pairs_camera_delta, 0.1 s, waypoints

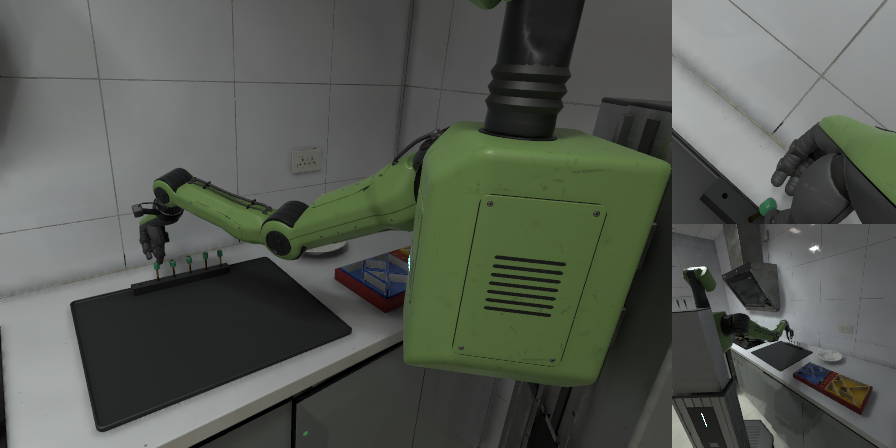R -435 77 1005, -5 93 36, -71 -29 65, 22, tips 15 28 124, 24 65 126, 6 65 125, -10 40 66. Base. Camera 550, 6 -93 -36

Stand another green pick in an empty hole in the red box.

position x=-1 y=+20 z=+7 rotation rx=+0.3 ry=-0.5 rz=+0.2 grip=-1 thumb thumb_x=+0 thumb_y=+0 thumb_z=+0 middle middle_x=+0 middle_y=-1 middle_z=+0 ring ring_x=+0 ring_y=+0 ring_z=+0 | base forward=+0 left=+0 turn_left=+0.0
